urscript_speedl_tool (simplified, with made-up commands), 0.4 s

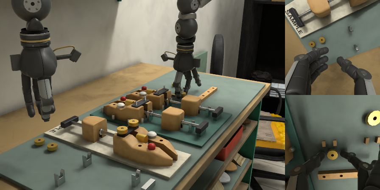R 150 390 1109, 0 100 0, 54 0 84, 36, tips 0 -28 145, 23 102 129, 0 26 147, -23 98 133. L -220 281 664, 0 100 0, 49 0 -87, 20, tips 0 19 145, 23 -18 147, 0 -18 147, -23 -18 147. Base. Camera 1320, 0 34 94, 100 -1 0

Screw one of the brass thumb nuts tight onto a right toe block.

right: speedl(in_tool([0.000, 0.000, 0.000, 0.00, 0.00, 0.00]), a=5)
right: rq_move(208)
right: set_thumb([0.000, 0.017, 0.000])
right: set_index([0.000, 0.000, 0.000])
right: set_middle([0.000, -0.017, 0.000])
right: set_ring([0.000, 0.000, 0.000])
left: speedl(in_tool([0.000, 0.000, 0.000, 0.00, 0.00, 0.00]), a=5)
left: rq_move(216)
left: set_thumb([0.000, 0.000, 0.000])
left: set_index([0.000, 0.000, 0.000])
left: set_middle([0.000, 0.000, 0.000])
left: set_ring([0.000, 0.000, 0.000])
set_base([0.000, 0.000, 0.000])
